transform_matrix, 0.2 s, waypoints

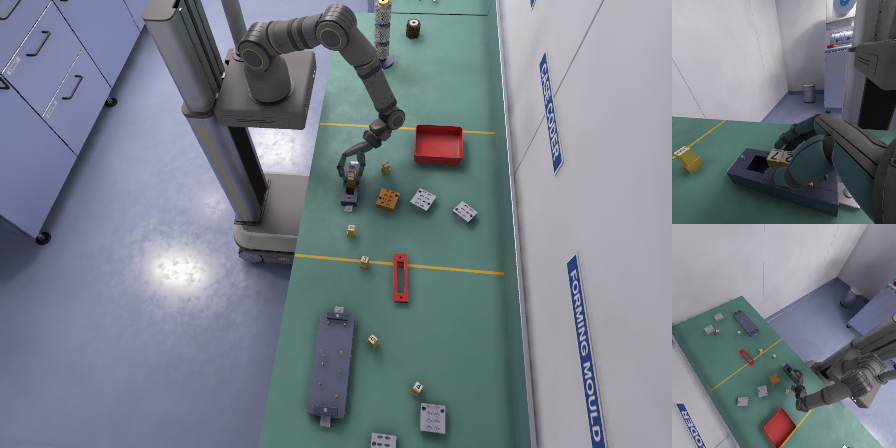R 339 -250 46, -1 -80 -59, -100 3 -1, 27, tips 12 20 105, 20 58 106, 5 59 105. Base. Camera 449 -1013 1142, -11 48 -87, 99 12 -6
matrix: -0.027 -1.000 -0.014 0.339 -0.593 0.027 -0.805 -0.250 0.805 -0.013 -0.593 0.046; gripper: 0.027; thumb: 0.012 0.020 0.105; index: 0.020 0.058 0.106; middle: 0.005 0.059 0.105
base: 0.000 0.000 0.000

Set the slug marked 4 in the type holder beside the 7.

matrix: -0.027 -1.000 -0.014 0.339 -0.593 0.027 -0.805 -0.249 0.805 -0.013 -0.593 0.051; gripper: 0.030; thumb: 0.012 0.017 0.105; index: 0.020 0.061 0.106; middle: 0.005 0.061 0.105
